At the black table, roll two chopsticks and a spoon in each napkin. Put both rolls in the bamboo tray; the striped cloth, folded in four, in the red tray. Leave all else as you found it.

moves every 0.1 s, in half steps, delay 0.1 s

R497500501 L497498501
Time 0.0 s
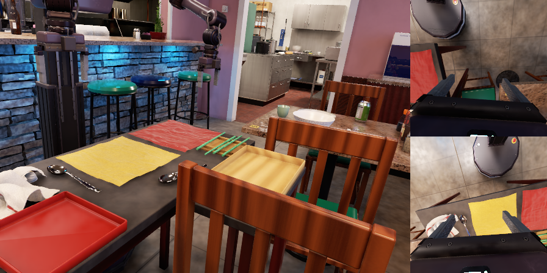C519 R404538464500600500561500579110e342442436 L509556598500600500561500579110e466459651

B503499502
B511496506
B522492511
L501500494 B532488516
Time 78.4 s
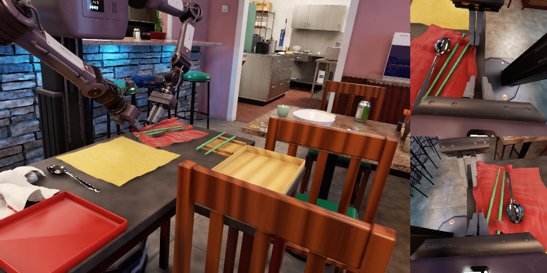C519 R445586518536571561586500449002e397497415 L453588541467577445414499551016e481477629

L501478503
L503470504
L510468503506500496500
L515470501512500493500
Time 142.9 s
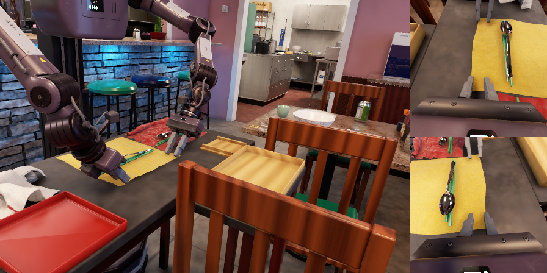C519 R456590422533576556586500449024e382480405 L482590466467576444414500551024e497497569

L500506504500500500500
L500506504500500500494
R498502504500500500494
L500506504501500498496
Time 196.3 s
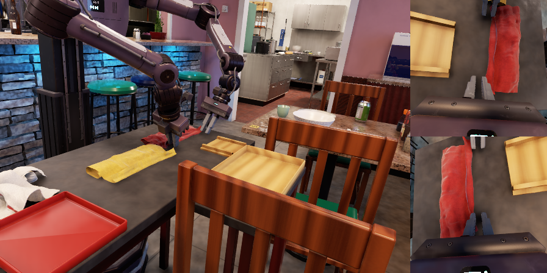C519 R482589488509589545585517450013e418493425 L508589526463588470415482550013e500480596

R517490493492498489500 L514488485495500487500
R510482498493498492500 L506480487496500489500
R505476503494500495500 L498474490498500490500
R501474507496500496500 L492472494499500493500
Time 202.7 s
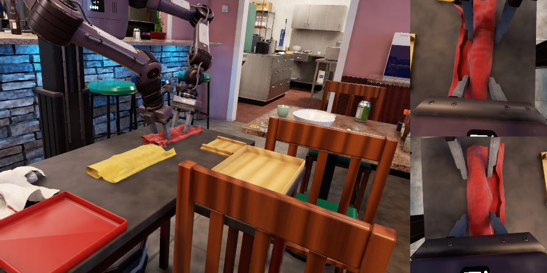C519 R469590508519593532586500450051e418496428 L483590528481593468414500551047e494481611

hold
L496498500500500500497
hold
L497500501500500500497
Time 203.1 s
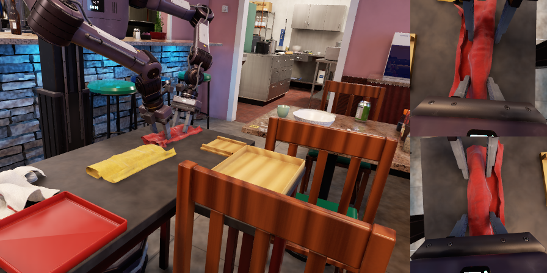C519 R469590508519593532586500450050e418496428 L483590528481593468414500551041e494481611

L498500499
L498498499500500500497
hold
L497500501500500500497
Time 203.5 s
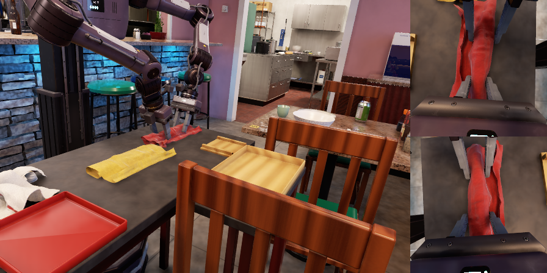C519 R469590508519593532586500450050e418497428 L483590528481593467414500551035e494481611

hold
L496498500500500500497
hold
L498500499
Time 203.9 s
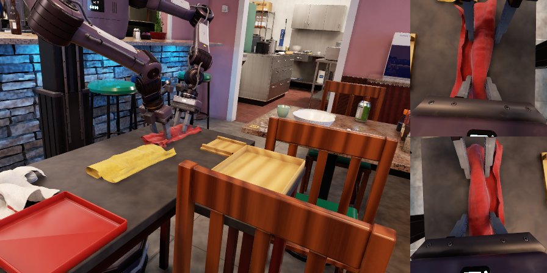C519 R469590508519593532586500450050e418497428 L483590529481592467414500551032e494481611

R496500498502500501497
L498498499501500498497
R498500499
R498500499500500500496 L498500499500500500497
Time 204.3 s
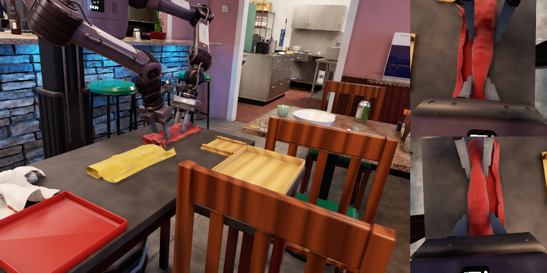C519 R469590508518593532586500450048e418496427 L483590529481593467414500551027e494481611

R498500499500500500508
R498500499500500500497 L498498499500500500497
hold
L498500499500500500497
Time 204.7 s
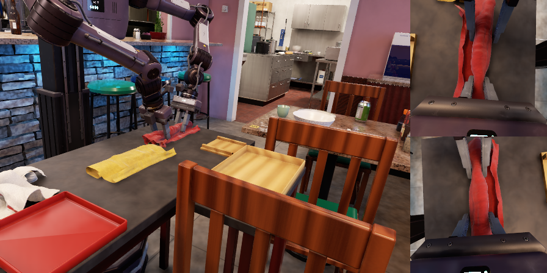C519 R469590508518593532586500450046e418496428 L483590529481593467414500551022e494481611

hold
L496500498500500500497
R497500501500500500497
hold
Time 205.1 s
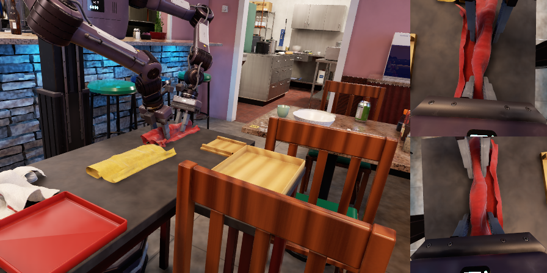C519 R469590508518593532586500450041e418496428 L483590528480592467414500551018e494481611

R498498499500500500497 L498498499500500500497
hold
R498500499500500500497
hold
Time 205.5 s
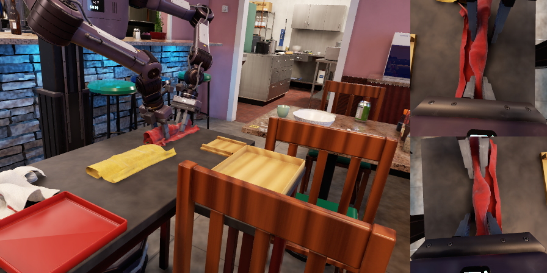C519 R469590508518593532586500450035e418496428 L483590528480592467414500551015e494481611

R496498500500500500497
hold
R498500499500500500497
hold
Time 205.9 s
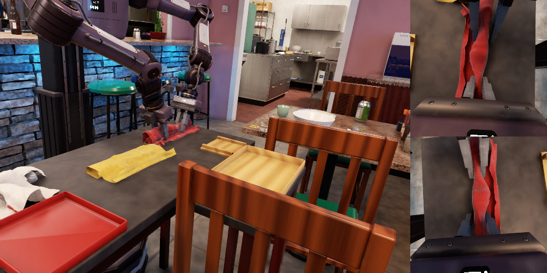C519 R469590508518593532586500450030e418496428 L483590528480592467414500551015e494481611

R497498501501500498497
hold
R496500500500500500497
hold
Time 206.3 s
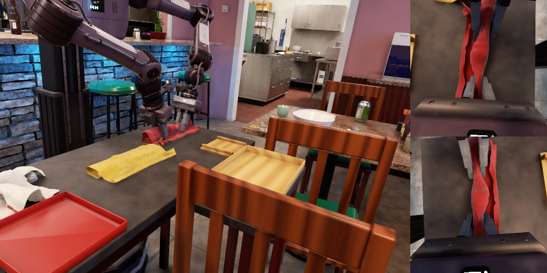C519 R469590508519593532586500450024e418496427 L483590528480592467414500551015e494481611

hold
hold
hold
hold
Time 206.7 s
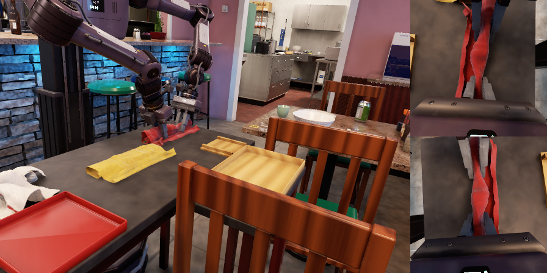C519 R469590508519593532586500450022e418496427 L483590528480592467414500551015e494481611

hold
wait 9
R498498499 L498498499
R498494499 L498494499
R498488499 L498488499
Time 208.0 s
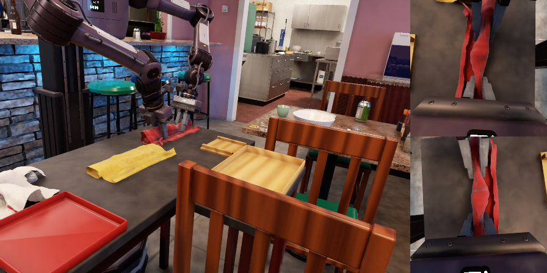C519 R469590508519593532586500450022e418496427 L483590528480592467414500551015e494481611

R498482499500500500497 L498482499501498498500
R500476500500500500496 L498476499
R501474498501500498508 L501474498
R501474494 L503474495499500497500
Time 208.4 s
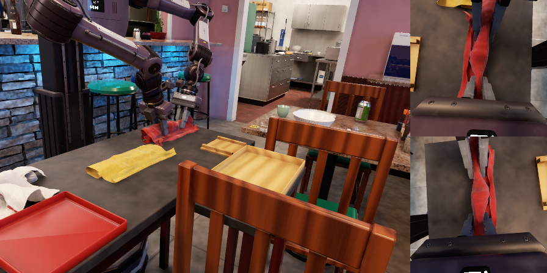C519 R470586507519593532586500450021e418495427 L483586528481593468414500551015e494479612

R503474490 L501476494
R503474490498500499497 L502474492
R502474492499500497500 L503474490499500497497
R504476491499500497500 L502476492499500497496
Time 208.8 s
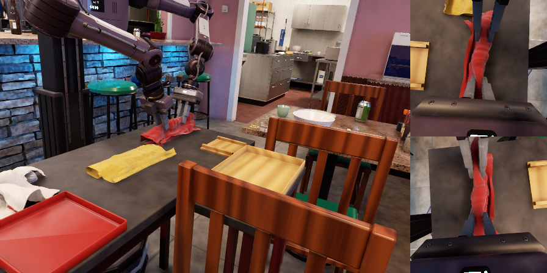C519 R471580506520593532586499450019e418492425 L484581527482593467414502551014e493477613

R504478491499500497500 L502476492499500497508
R505478489499500497497 L503478490499500497497
R503486490 L501488494
R499496497498500499497 L497496496
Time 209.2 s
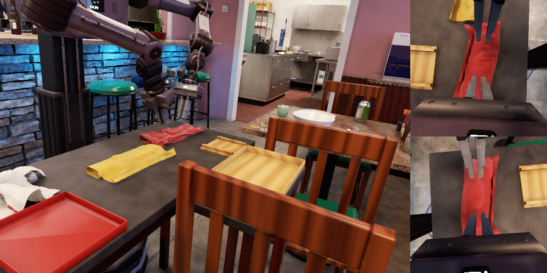C519 R472576504522593531586497450011e417489423 L485576525484593466414504551010e493476614

hold
R497498501500500500497
L498498499500500500497
hold
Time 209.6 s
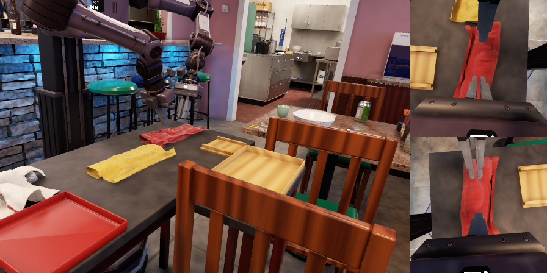C519 R472576504522593531586497450000e417489423 L485576525484593466414504551000e493476614

hold
hold
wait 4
R496498498500500500540 L497500501500500500540
R495500497500500500540 L496500503500500500540
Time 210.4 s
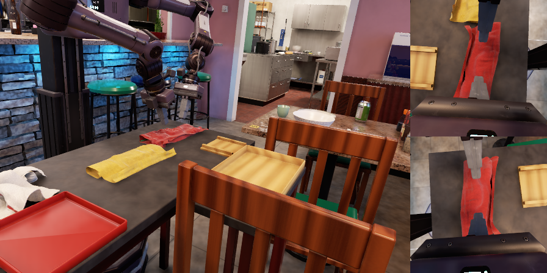C519 R472576504522593531586497450000e417489423 L485576525484593466414504551000e494476614

R489502495499500502540 L496500507503500499540
R482502491496500504540 L496502509505500498540
R478502489496500504540 L496504512507500499540
R478504489496500504540 L497506514509500500540
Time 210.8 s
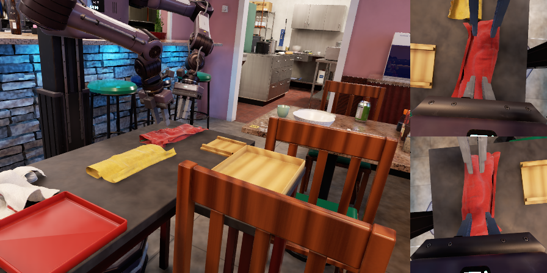C519 R470576502519594529586498450038e417489423 L485577526484594469414503551022e493476614

R478506487495500506532 L499506515507500499540
R478506489496500504500 L499508515507500499529
R480508490496500504500 L498510513508500497500
R480512490496500504500 L497510510506500496500
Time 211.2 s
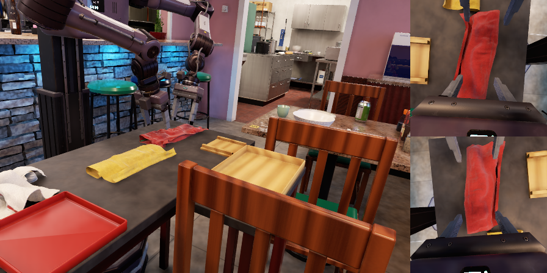C519 R465578500516595526586499450077e417488422 L485579530485595474414500551073e494476613

R482512491496500503500 L497510510504500497500
R484510492496500503500 L498508508504500497500
R488506496 L498504504
R494504499497500501500 L497502501
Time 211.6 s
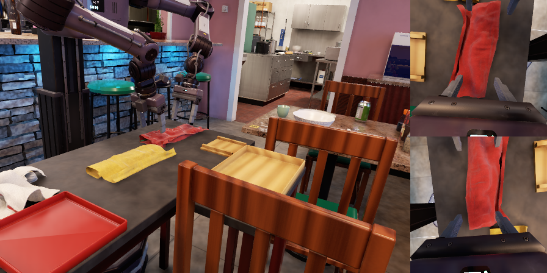C519 R462580498513596523586500450077e416489422 L485581531487596477414500551073e494476612

hold
hold
hold
hold
R496502498 L498500499
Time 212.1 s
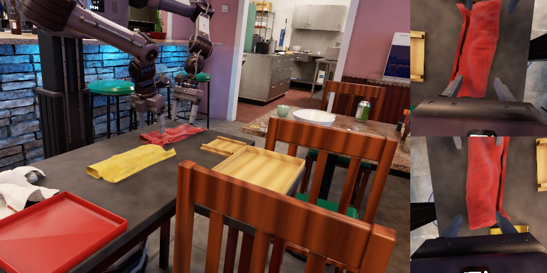C519 R462581498513597522586500450077e417489423 L485581532487596477414500551073e494477612

R496506498 L498504499
R498508499 L498510499
R498512499 L498512499
R498514499 L498512499
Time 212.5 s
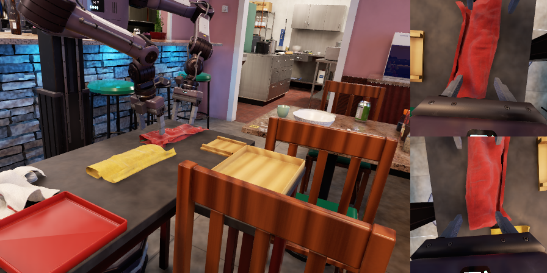C519 R462582498513597522586500450077e417490423 L485583532487597477414500551073e494477612

R498514499 L498514499
R497514501 L497514501
R496514500501502498500 L496514500
R496516498 L496514498
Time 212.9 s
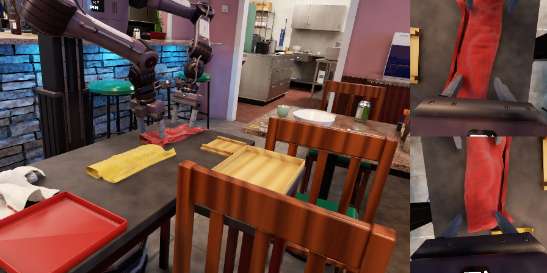C519 R462586498513597522586500449077e416491423 L485586532487597477414500551073e495478611

R496516498 L498514499503500499500
R498514499 L500514500
R500512500 L498512499500500500500
R498510499 L496510500
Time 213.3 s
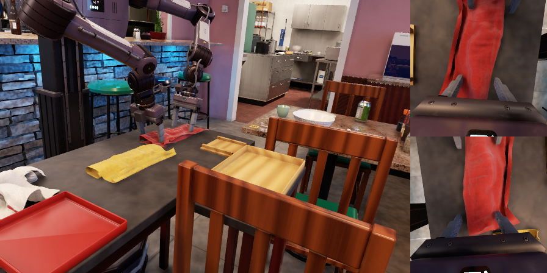C519 R462590498514596522586500449077e416493424 L486590531487597478414500551073e495480609

R496506500 L497506501
hold
hold
hold
R498500499
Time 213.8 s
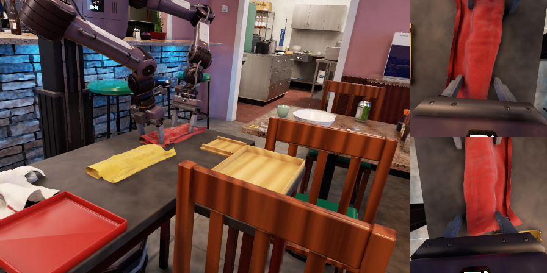C519 R462591498514596522586499449077e416494424 L485591532487597478414500551073e495481609

hold
L498500499
R498502499
hold
hold
R498502499502500501497 L498500499500500500497
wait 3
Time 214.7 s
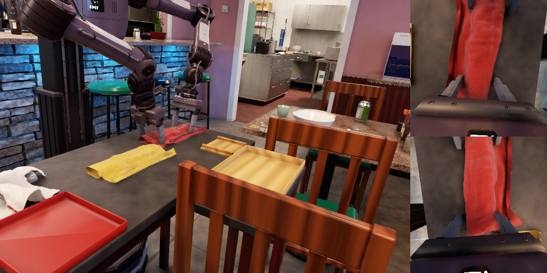C519 R462591498514596523586499449077e416494424 L485591531487597478414500551073e495481609

R497502501499500502497 L497500501502500501497
hold
R496502500500500500497 L497500501500500500497
hold
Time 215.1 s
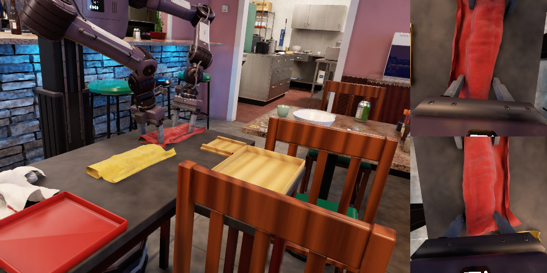C519 R462591498514597522586499449071e416494424 L486591532487597478414500551067e495481608

R496502500502500501497 L496500500500500500497
hold
R496502500501500503497 L498500499500500500497
hold
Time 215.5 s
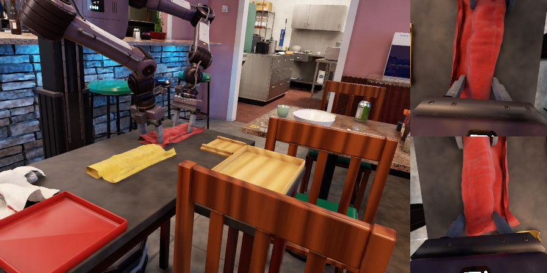C519 R462591498514596522586499449063e416494424 L485591532487597478414500551058e495481609

R496502500500500500497 L498500499502500501497
hold
R496502500502500501497 L496500498500500500497
hold
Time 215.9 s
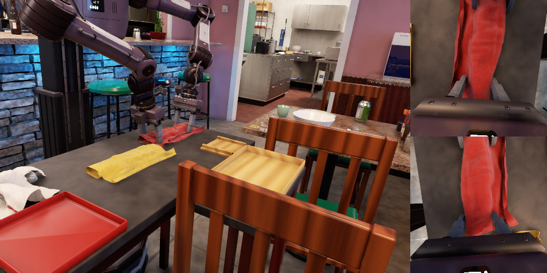C519 R462591498514596522586499449060e416494424 L486591532487597478414500551055e495481608

R496502500499500502497 L497500501500500500497
hold
R497502501502500501497 L497500501500500500497
hold
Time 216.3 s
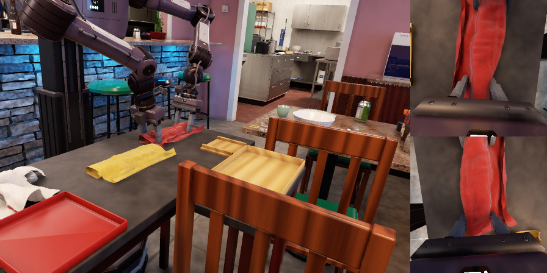C519 R462591498514597522586499449054e416494424 L486591532487597478414500551049e495481609

R496502500500500500497 L498500499502500501497
L498500499
R496502500501500503497 L498500499500500500497
hold
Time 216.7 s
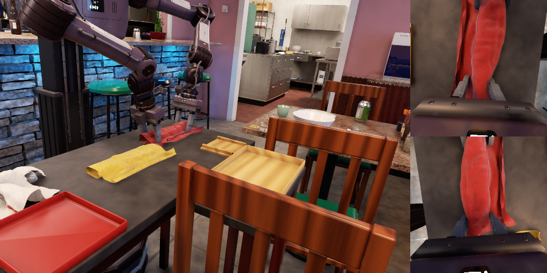C519 R462591498514596522586499449049e416494424 L486591532487597478414500551044e495481608

R497502501500500500497 L497500501500500500497
hold
R496502500502498501497 L496500498500500500497
hold
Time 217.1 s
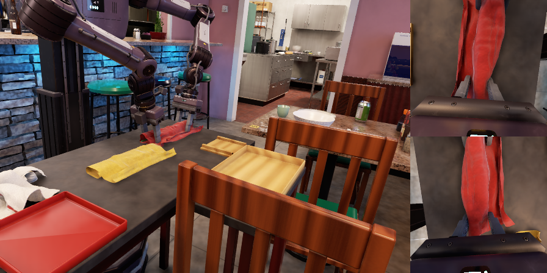C519 R462591498514597522586499449043e416494424 L486591532487597478414500551038e495481609

R496502498500500500497 L498500499500500500497
hold
R496502500499500502497 L498500499500500500497
hold
